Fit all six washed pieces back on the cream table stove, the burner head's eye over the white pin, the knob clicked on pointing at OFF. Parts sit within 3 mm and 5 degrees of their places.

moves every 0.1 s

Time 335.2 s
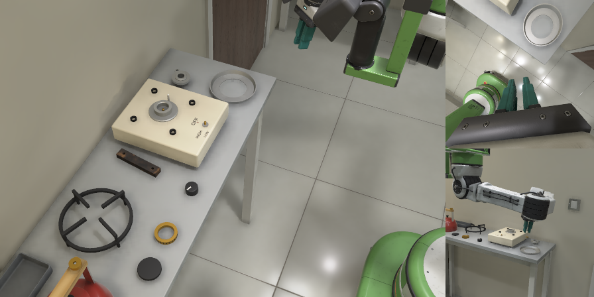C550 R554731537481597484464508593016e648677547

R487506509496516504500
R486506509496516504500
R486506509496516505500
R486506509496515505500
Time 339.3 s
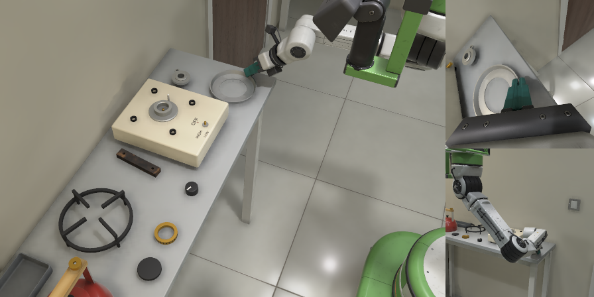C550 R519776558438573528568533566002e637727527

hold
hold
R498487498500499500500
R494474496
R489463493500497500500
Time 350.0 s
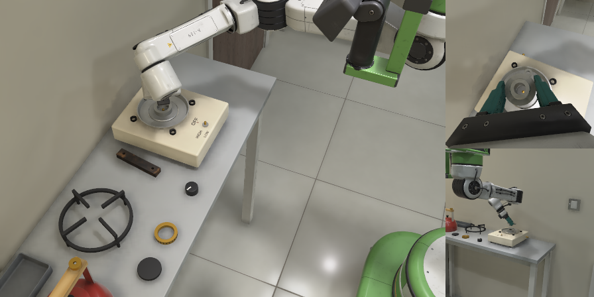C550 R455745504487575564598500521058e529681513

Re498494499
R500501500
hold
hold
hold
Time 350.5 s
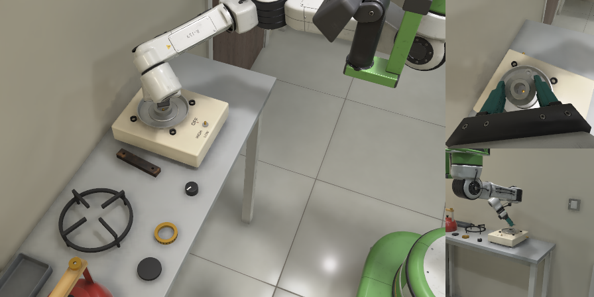C550 R455746503486575564598500521058e529680512

hold
R501508500
R501516500
R501518500
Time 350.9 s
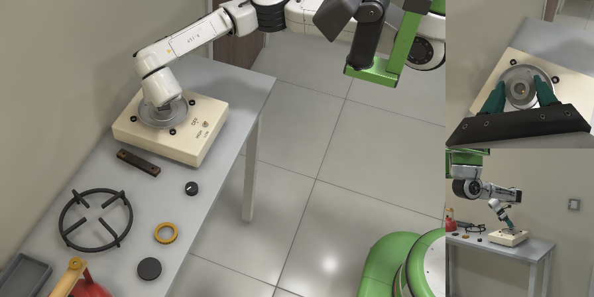C550 R455751504486575564598500521058e529682512

R501514500
R501510500
R500509500499500501500
R500508500
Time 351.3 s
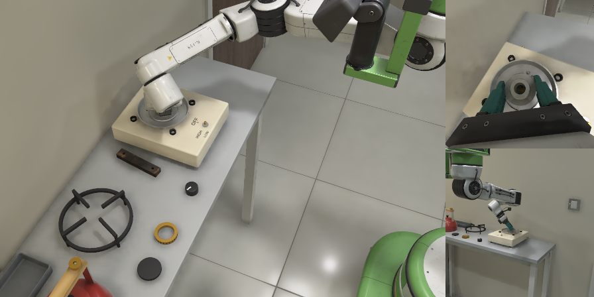C550 R456756504486576564598501521058e529685511

R500507500500500500500
R500504500
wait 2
R500501500500500500512
R500500500
hold
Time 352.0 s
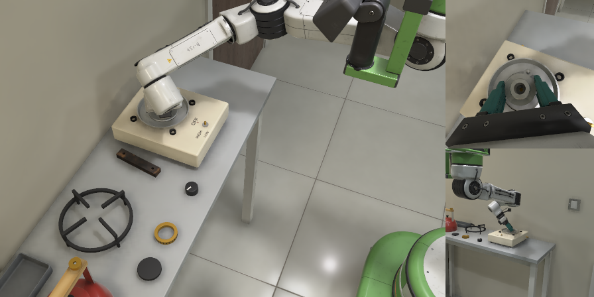C550 R456757504486576564598500521058e529686510

hold
hold
hold
hold
hold
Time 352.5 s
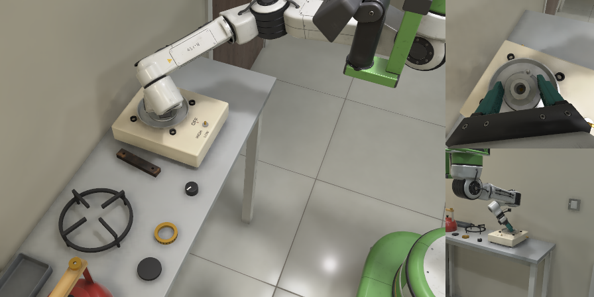C550 R455757504486576564598500521070e529686510

R501490497500498500500
R501481493500496500500
R501481484500492500500
R501489475500487500500
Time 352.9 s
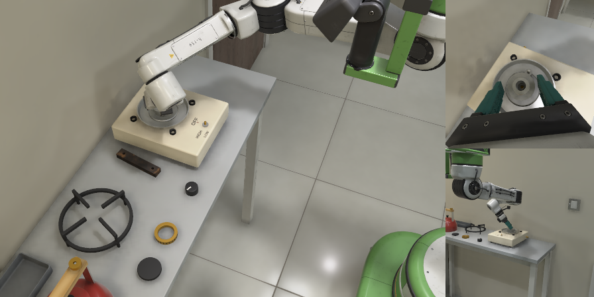C550 R456752500482576563596500527070e529683512

R501495469500483500500
R501499467500481500504
R501501465500481500500
R502501464500481500500
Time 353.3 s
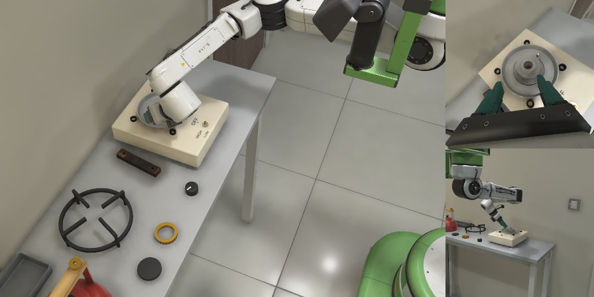C550 R456751486466576556586500552070e529681513

R502501464500481500500
R502501465500481500500
R502501464499481500500
R502501464499481499500
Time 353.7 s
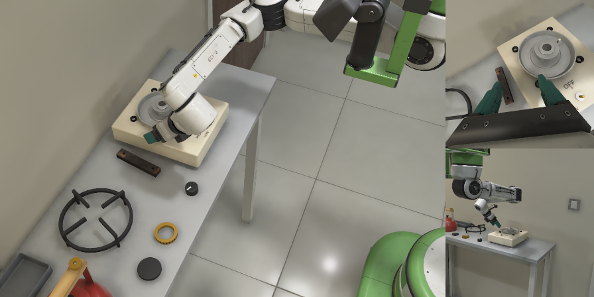C550 R457751471452576544568500574074e528680511

R502502464500481499500
R502502464500481500500
R503502464500481500500
R503502464500481500500e496496494
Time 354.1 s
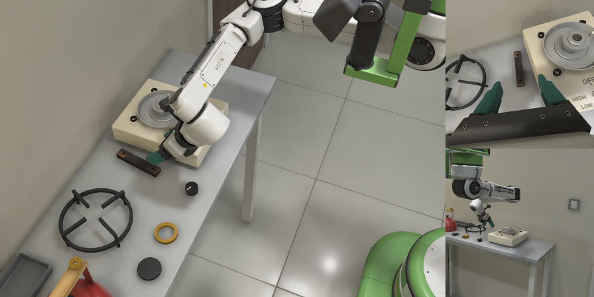C550 R458752456442576529545500590074e526680509

R503502464500481500500e496497493
R503502463499481500500e496497493
R504503463499481500500
R504503464500481500500
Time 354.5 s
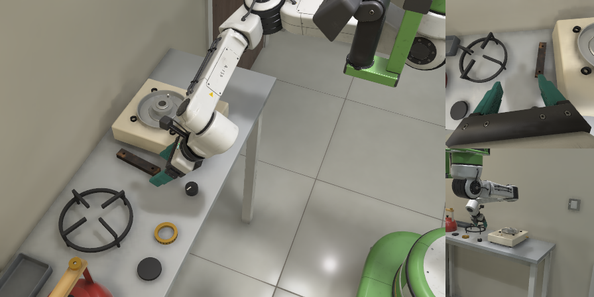C550 R459753440436576512518500598074e524678505

R504503463500481500500
R504504463500481500500
R505506464500481500500
R505508464499481500500
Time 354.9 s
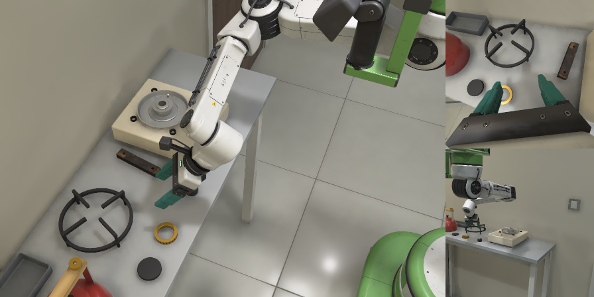C550 R461755424435576494490499599074e522679501

R505512467499483500500
R504515472500485500500e496505488
R503518478500488500500e496506487
R502520486500492500500
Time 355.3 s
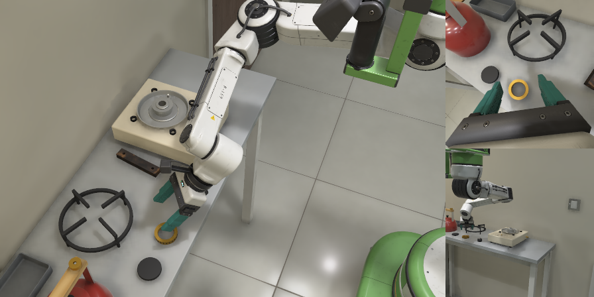C550 R462762412438576480468500595074e521682496

R501516493
R500509498
R501504499
hold
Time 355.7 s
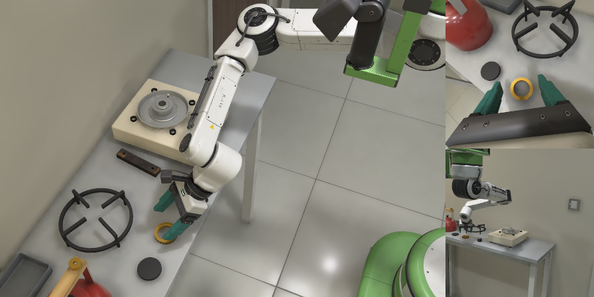C550 R463767410439576478465500594074e521685494

hold
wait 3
R499498501
hold
R500499500
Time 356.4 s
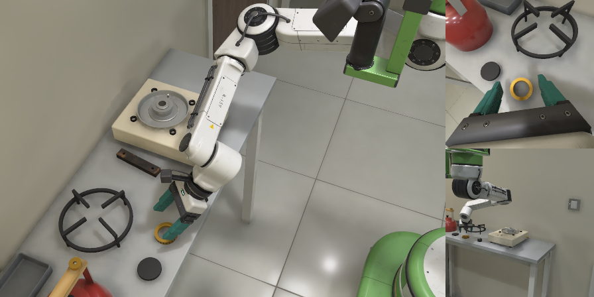C550 R462766410439576478465500594074e521685494

hold
hold
R498511498500499500500
R496522497
R497524497
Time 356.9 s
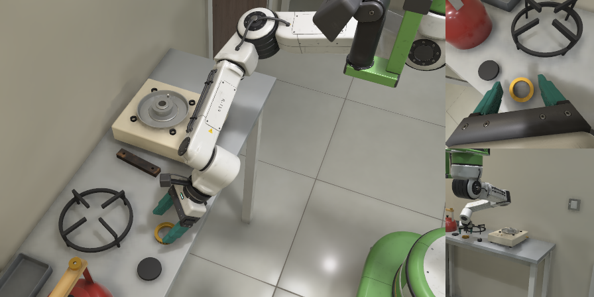C550 R462771409439576477464500593074e521688493

R499518499500500500460
R500511500500500500460
R500505500500500500460
hold
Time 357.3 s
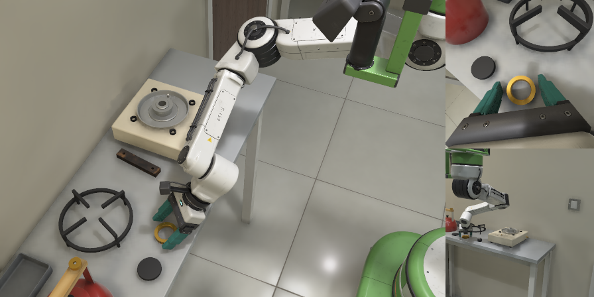C550 R461777409439576477464500593074e522692491

hold
R501500500
hold
hold
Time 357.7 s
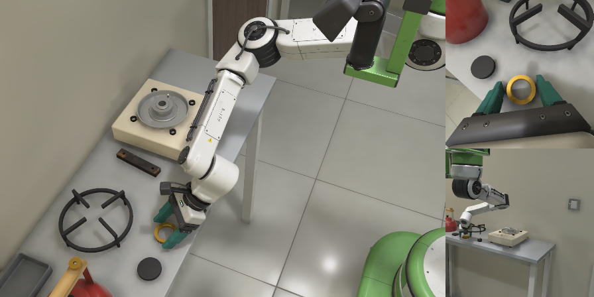C550 R461777409439576477465500593064e522692491

R500500500500500500460
R500500500500500500460
R500500500500500500490
R500500500500500500490
R500500500500500500490
R500498501e499495500
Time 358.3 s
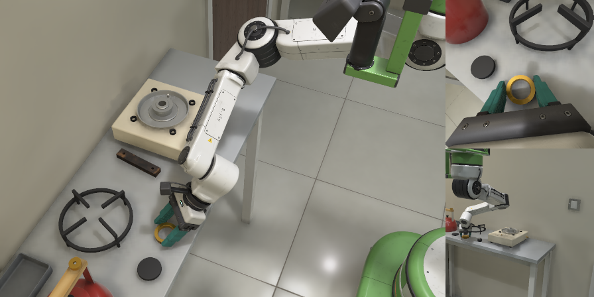C550 R461777409439576477465500593057e522692491

R500490505
R499481511
R498476524500502500500
R497476536500503500500
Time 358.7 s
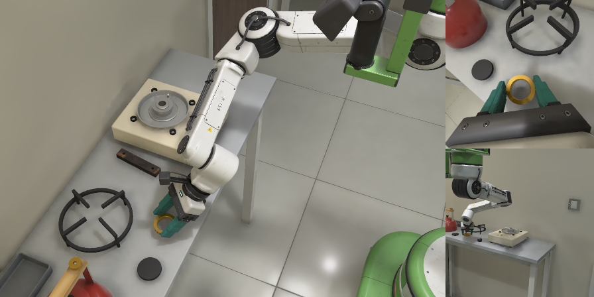C550 R461770414439576478466500594057e522686496

R496478546500503500500e511479536
R495481550500503500500e513477536
R495482551500503500500e516478536
R496483551500503499500e517479533
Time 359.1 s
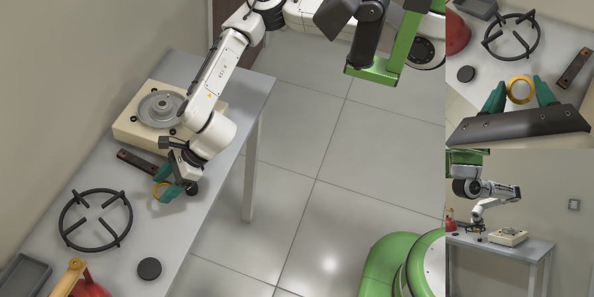C550 R459762435438576481470500595057e528678512

R496483552500504500500e519480532
R496483552500504500500e520480530
R495484553500503500500e520477527
R495485552500503500500e520478526
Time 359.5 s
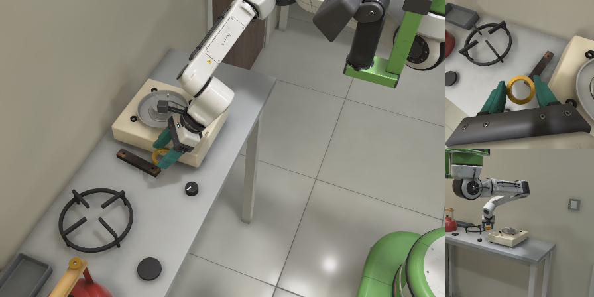C550 R457755457438576484475500597057e536668525

R495484552500503500500e520479522
R496485553500504500500e521477520
R495484553500504500500
R496485552500503500500
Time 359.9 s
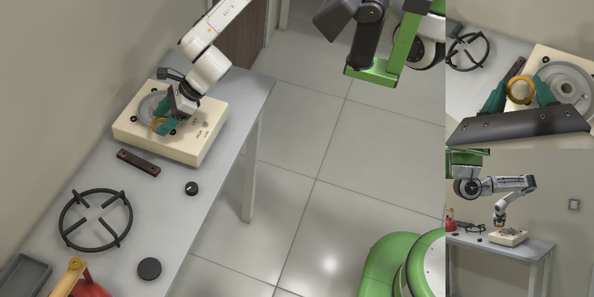C550 R455749480437576487480500598057e545659533

R496487551500503500500
R496490547500503500500e514487510
R497495533e510493507
R498500520500501500500e505500504
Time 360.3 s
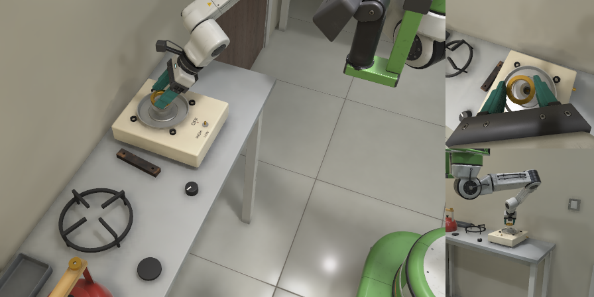C550 R454745498436576489483500599057e551654538

R500504509500501500500
R500504503
R500503500
hold
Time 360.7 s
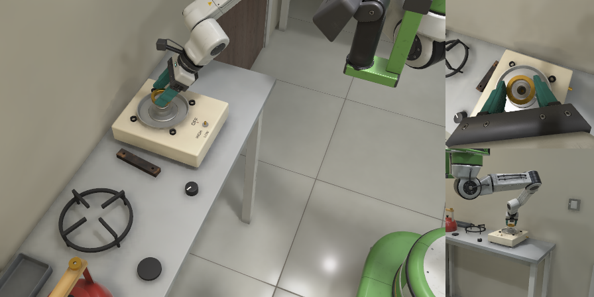C550 R454747501436576490484500599057e552655538

R500500500
hold
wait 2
R501506499
R502513499500500501500
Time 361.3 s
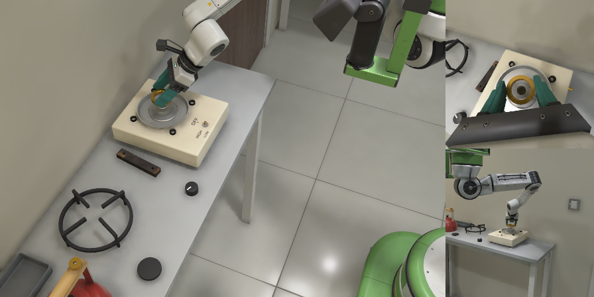C550 R454748501436576490484500599057e551656538

R501514499
R501510500
hold
hold
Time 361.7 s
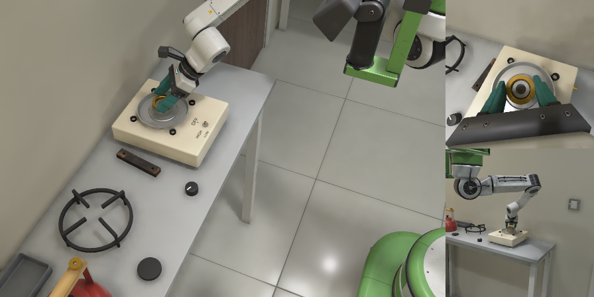C550 R454752501436576490484500599057e551660538

hold
R500501500500500500511
R500500500
hold
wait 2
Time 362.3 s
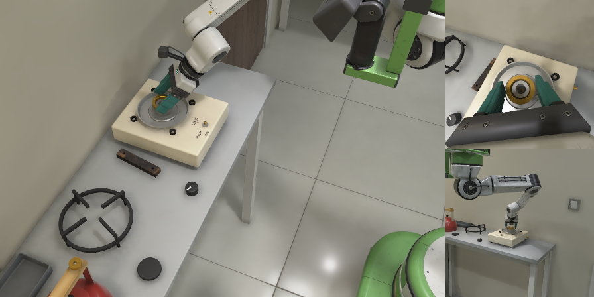C550 R454752501436576490484500599067e551660538

hold
hold
hold
R500488500
R500478499
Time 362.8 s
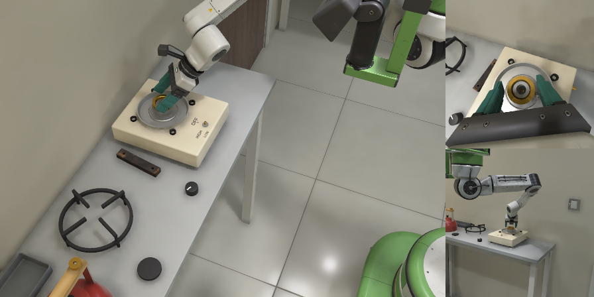C550 R454749501436576490484500599068e551659539

R501478496
R500485490e497487496
R500492476500499500500e491492492
R500496462500498500506e485498488
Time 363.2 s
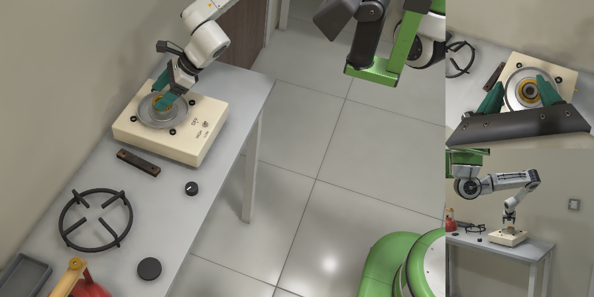C550 R454744493436576489483500599068e550653537

R501500451500497500500
R501501447500497500500
R501502445500498500500
R501503445500498500500e476511478
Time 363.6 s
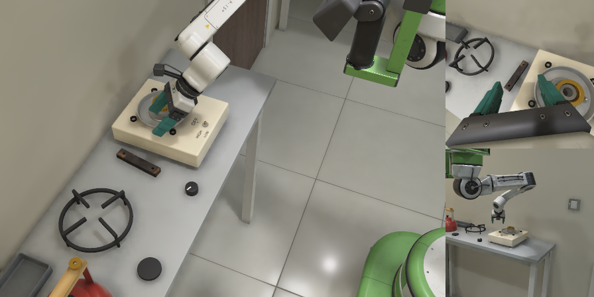C550 R454745471436576487480500598074e543657531

R501503446500497500500e475510475
R501504446500497500500e476509473
R501505446500498500500
R501504445500498500500
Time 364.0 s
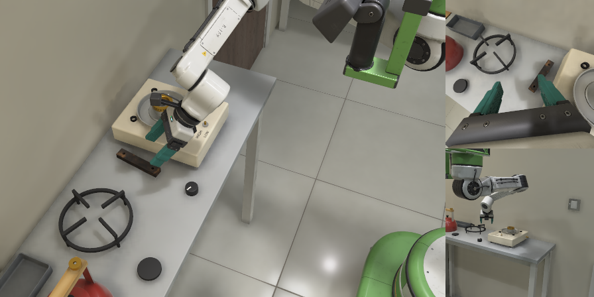C550 R454746448437576484476500597074e532661520

R501504446500497500500
R500506447500497500500e478510465
R501508446500497500500e479510462
R501509446e481512460
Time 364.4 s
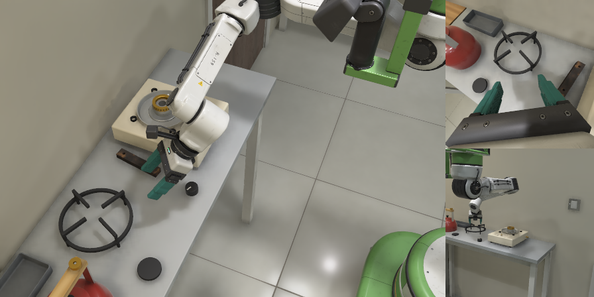C550 R454750425438576482472500596074e523666505

R502511447500498500500e484516460
R501510447500497501500e486515458
R501515448500497500500e488516456
R501517449500497500500e491517457
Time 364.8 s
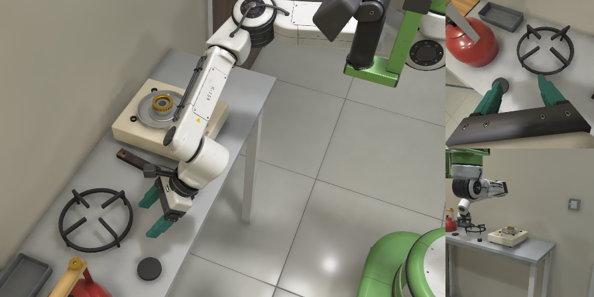C550 R455755402438576480468500595074e517673487

R501518452e494518457
R501519456500498501500e497519460
R501517468e499514469
R501514482500499500500
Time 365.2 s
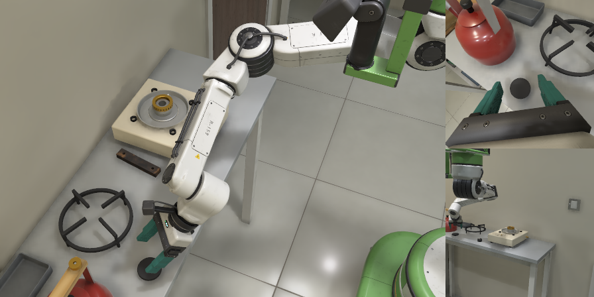C550 R455763386438576478466500594074e515680470

R500510493
R500507497
R500503500
hold
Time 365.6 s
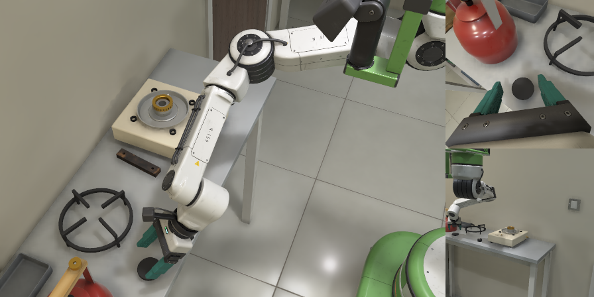C550 R455766385439576478466500594074e515682467

hold
hold
R498511500
R495521500499499501500
R496523499
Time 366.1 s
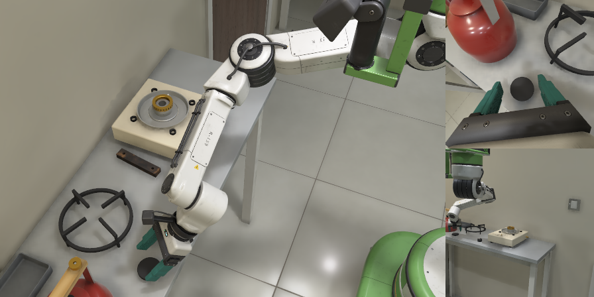C550 R454770385439576477465500594074e516686466

R498517500500500500460
R500511499500500500460
R500505500500500500460
R501502500
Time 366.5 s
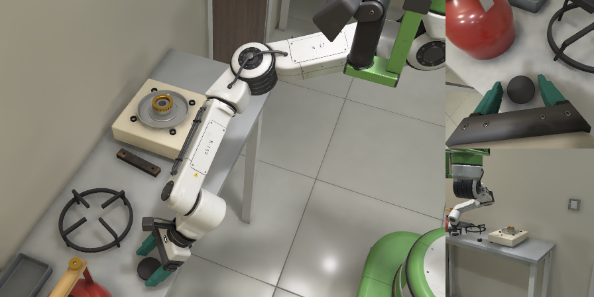C550 R453776385438575477465500594074e517689465

hold
R500500500500500500460
R500499500500500500460
R500499500500500500490
R500499500500500500490
R500499500500500500490
hold
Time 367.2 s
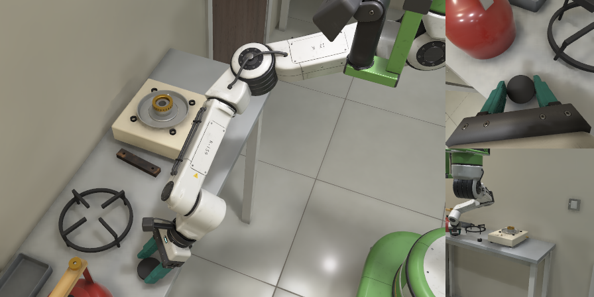C550 R453776385439576477465500594057e517689465

hold
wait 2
R500490505500501501500
R500481513500502501500
R500477525500504500500
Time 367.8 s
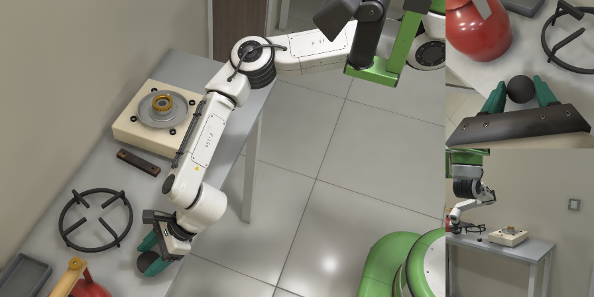C550 R453771388438575478467500594057e516687468

R500479536500505500500e499482533
R500481545500506500500e501482538
R500482551500507500500e504483541
R500483553500508500500e507485542
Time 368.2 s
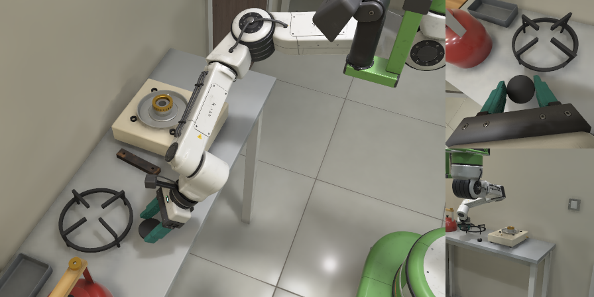C550 R453763408436575484476500597057e517680483

R500484554500508500500e509487540
R500486554500508499500e511485540
R500486554500508499500e512486536
R500485554500508500500e514486535
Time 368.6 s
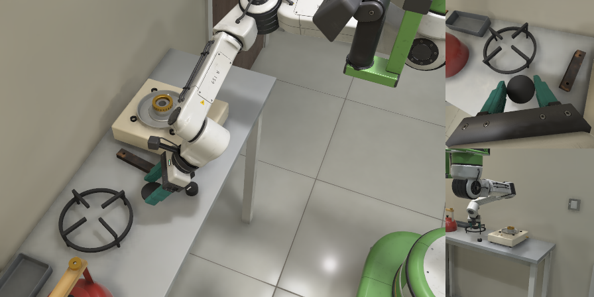C550 R453757431435575492488500599057e521674500

R500486553500508500500e516487535
R500486554500508500500e517485533
R500487554500508500500
R500486554500508500500
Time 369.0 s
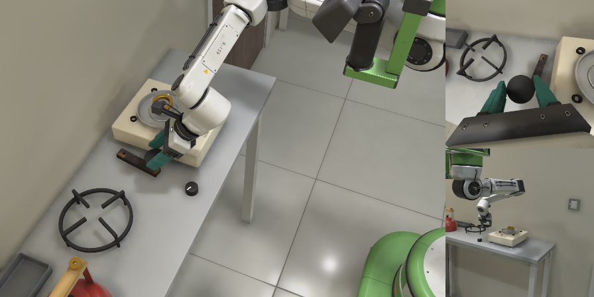C550 R453751454434575499500500600057e529668515

R500486553500508500500
R500487554500508500500e520486526
R501487554500508500500e522484525
R501487554501508500500e522485523
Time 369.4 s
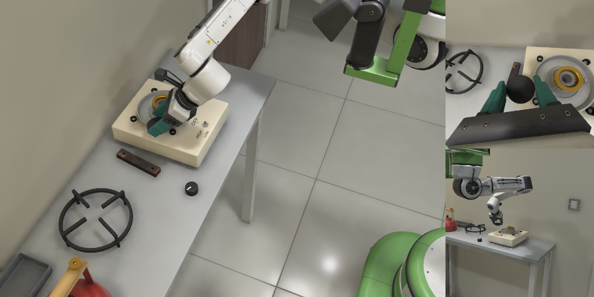C550 R454746477435576507512500599057e538662527

R501488553501508500500e522487521
R500489552500507500500e521489519
R501492548500507500500e520492517
R500496535500505501500e512495510
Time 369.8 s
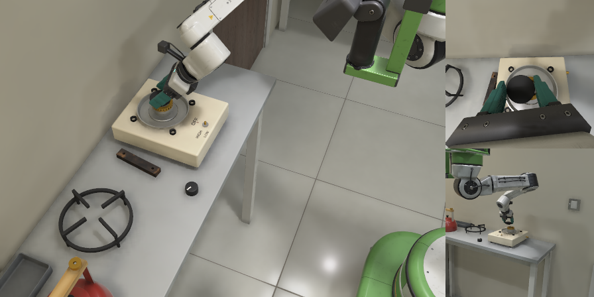C550 R454742498436575514522500598057e547658535

R501501520500503500500e506500505
R500503509
R500504503
R500503500
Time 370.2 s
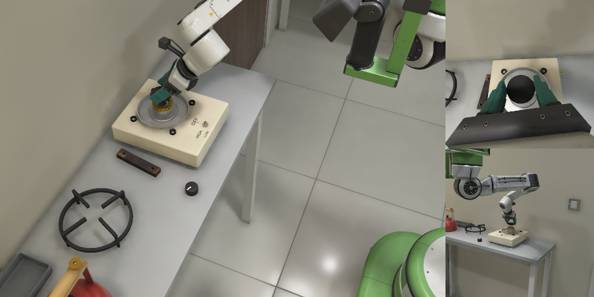C550 R454744502436576515523500597057e549658536

hold
R501500500
hold
hold
hold
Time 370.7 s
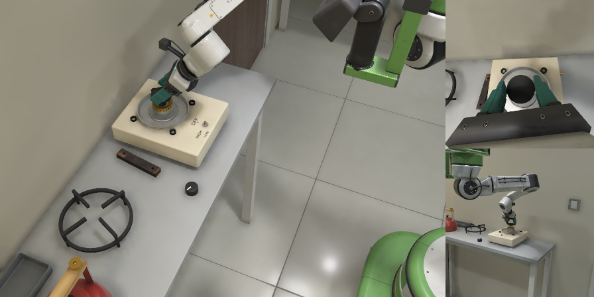C550 R454744502436576515523500597057e549659536

R501505499
R501512499
R501513499501500501500
R501510499
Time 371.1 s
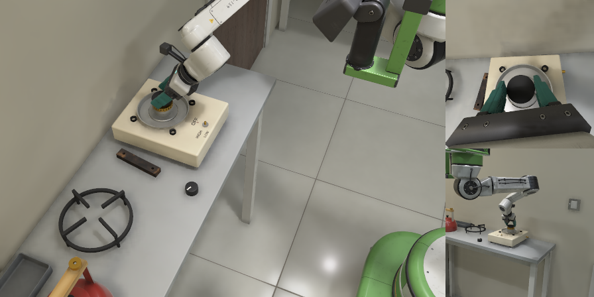C550 R454749501436575516523500597057e548662536

R501505499500500500500
R500501500
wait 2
R500501500500500500511
R500500500
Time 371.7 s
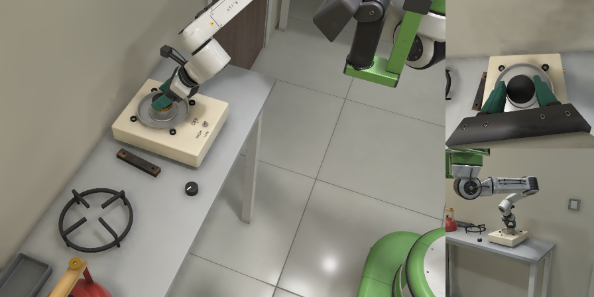C550 R454750501436575516523499597057e548663536

hold
hold
hold
hold
hold
